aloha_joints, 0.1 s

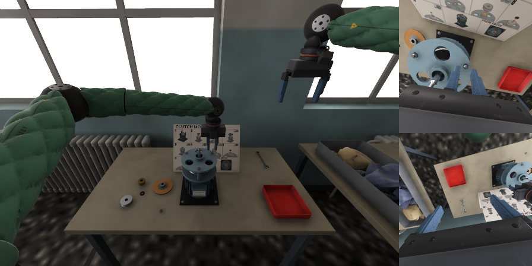R joints 133 59 -111 111 -65 98 -131, 663 -344 541, 0 0 -100, 0 100 0, 110. L joints 100 21 -102 97 98 -81 -105, 759 -65 264, -1 0 -100, 0 -100 0, 26. Torso joints 682. Base. Head 0 30. Camera 155 -4 705, 86 0 -51, 0 -100 0
[1.745, 0.371, -1.776, 1.699, 1.715, -1.409, -1.841, 0.23, 2.318, 1.037, -1.933, 1.933, -1.135, 1.714, -2.282, 1.00, 0.682, 0.000, 0.000, 0.000, 0.001, 0.525]

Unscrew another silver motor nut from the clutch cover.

[1.726, 0.366, -1.791, 1.701, 1.684, -1.387, -1.830, 0.23, 2.319, 1.039, -1.933, 1.933, -1.135, 1.715, -2.285, 1.00, 0.681, 0.000, 0.000, 0.000, -0.002, 0.526]
